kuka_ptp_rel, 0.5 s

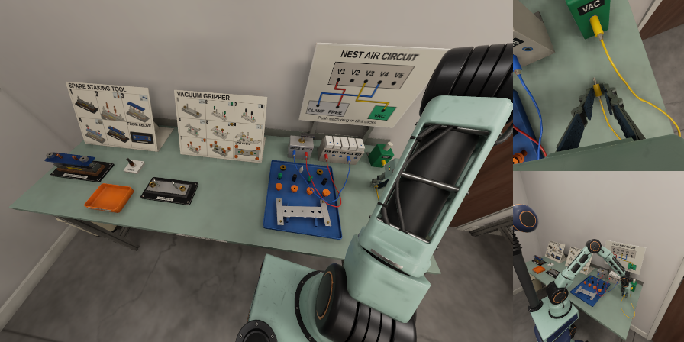R joints 7 43 -27 103 52 34 -73, 541 -226 24, 27 2 -96, 6 -100 -1, 25. Torso joints 381. Base. Camera -9 158 650, 58 18 -79, 30 -95 0

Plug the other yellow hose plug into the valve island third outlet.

PTP_REL {A1 -0.04, A2 -0.09, A3 -0.09, A4 0.04, A5 -0.02, A6 0.12, A7 0.31}
GRIP(18.5)
